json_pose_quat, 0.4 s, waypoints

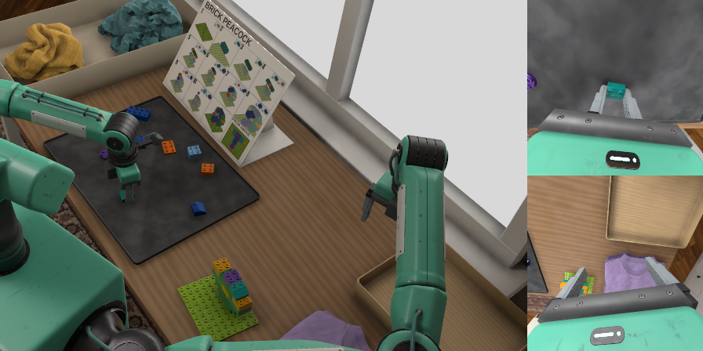R 623 -416 279, -1 0 -100, 0 -100 0, 110. L 508 220 24, 0 0 -100, -48 -88 0, 30. Camera -204 -578 1225, 60 34 -73, 58 -81 10
{"right": {"position": [0.623, -0.416, 0.279], "rotation": [0.000, -1.000, 0.000, 0.003], "gripper": 0.110}, "left": {"position": [0.508, 0.220, 0.024], "rotation": [0.002, -0.969, 0.247, 0.000], "gripper": 0.030}}

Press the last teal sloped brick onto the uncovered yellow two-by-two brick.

{"left": {"position": [0.501, 0.181, 0.061], "rotation": [0.002, -0.948, 0.318, -0.001], "gripper": 0.000}}
